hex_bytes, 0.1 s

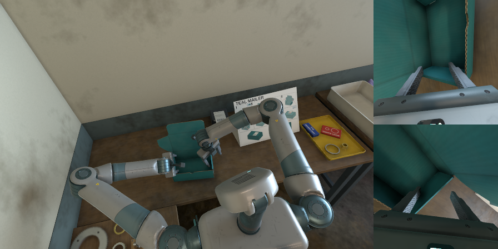R 46 1027 720, 20 96 18, 73 -27 63, 91. L -185 1034 709, 10 80 59, 10 58 -81, 79. Base. Camera 1101, -8 71 70, 99 11 0

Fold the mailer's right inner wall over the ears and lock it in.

8187F07DF76F8417564CF800800800800800800629800800800
